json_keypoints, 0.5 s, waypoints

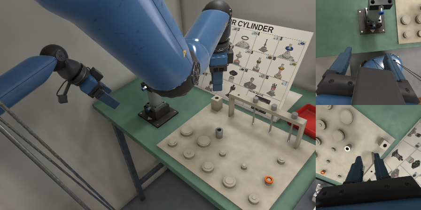R 579 -70 961, 0 1 -100, 81 59 0, 29. L 354 205 955, 46 -20 -86, -39 -92 0, 80. Base. Camera -8 -416 1431, 53 58 -61, 64 -75 -15
{"right": {"points": [579.4, -70.6, 1080.7, 559.1, -84.6, 960.7, 599.0, -55.4, 960.7]}, "left": {"points": [298.1, 229.0, 1058.2, 334.2, 159.0, 954.7, 373.1, 251.2, 954.4]}, "base": [0.0, 0.0, 0.000]}

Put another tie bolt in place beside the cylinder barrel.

{"right": {"points": [610.5, -186.8, 1065.8, 599.3, -208.7, 945.8, 621.9, -164.7, 945.9]}, "left": {"points": [298.4, 228.7, 1058.1, 334.5, 158.8, 954.6, 373.4, 251.0, 954.3]}, "base": [0.0, -0.2, 0.000]}
